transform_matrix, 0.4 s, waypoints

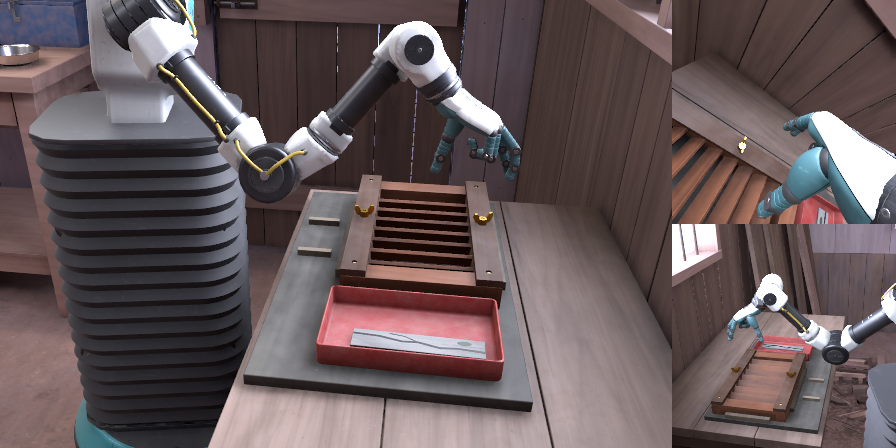R 563 -357 192, 0 0 -100, 98 -21 0, 96, tips 15 -12 123, 24 106 124, 6 106 125, -10 40 66, -21 40 59. Base. Camera 247 -1334 603, 9 88 -46, 100 -9 1
matrix: 0.206 0.978 0.003 0.563 0.978 -0.206 -0.003 -0.357 -0.003 0.004 -1.000 0.192; gripper: 0.096; thumb: 0.015 -0.012 0.123; index: 0.024 0.106 0.124; middle: 0.006 0.106 0.125; ring: -0.010 0.040 0.066; little: -0.021 0.040 0.059
base: 0.000 0.000 0.000

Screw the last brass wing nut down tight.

done
